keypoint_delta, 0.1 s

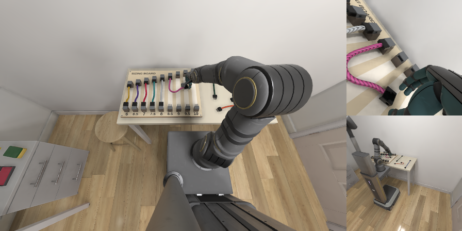R 92 562 461, 0 100 0, -18 0 98, 36, tips 12 15 104, 18 64 105, 4 64 105. Base. Head 0 66. Camera 1415, 0 91 41, 100 0 0

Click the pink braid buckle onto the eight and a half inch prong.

R487522507502500505494499494t500500500i500500500m500500500
